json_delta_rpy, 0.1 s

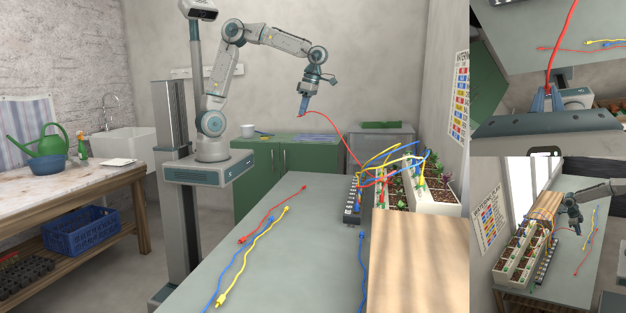R 434 110 342, -27 1 -96, -7 -100 0, 13. Base. Camera 718 -1151 472, -42 88 -23, 91 42 -6

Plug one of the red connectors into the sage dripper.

{"arm": {"position": {"x": -16.9, "y": 1.6, "z": 14.2}, "rotation": {"roll": 0.1, "pitch": 2.4, "yaw": -1.0}, "grip": 0.00}}
